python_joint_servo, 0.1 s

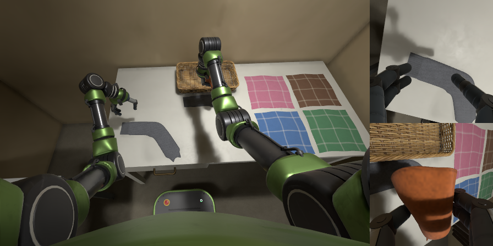R joints -8 40 66 8 -105 100, 687 -196 987, 0 -54 -84, 1 -84 54, 28, tips 0 -21 145, 12 24 147, -12 23 146. L joints 15 20 89 42 -104 102, 583 281 927, 0 0 -100, 25 -97 0, 65, tips 0 42 146, 12 -40 147, -12 -40 147. Torso joints 677. Base. Head -3 62. Camera 100 -2 1663, 47 -3 -88, -5 -100 0
right.servo_j([-0.139, 0.699, 1.155, 0.137, -1.833, 1.737])
right.gripper.move(0.028)
right.move_thumb(0.000, -0.021, 0.145)
right.move_index(0.012, 0.024, 0.147)
right.move_middle(-0.012, 0.023, 0.146)
left.servo_j([0.261, 0.343, 1.552, 0.729, -1.817, 1.776])
left.gripper.move(0.065)
left.move_thumb(0.000, 0.042, 0.146)
left.move_index(0.012, -0.040, 0.147)
left.move_middle(-0.012, -0.040, 0.147)
torso.move(0.677)
base.move(0.000, 0.000, 0.000)
head.move(-0.052, 1.082)

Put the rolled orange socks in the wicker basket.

right.gripper.move(0.027)
left.servo_j([0.260, 0.344, 1.551, 0.729, -1.817, 1.776])
left.move_index(0.012, -0.041, 0.147)
left.move_middle(-0.012, -0.041, 0.147)
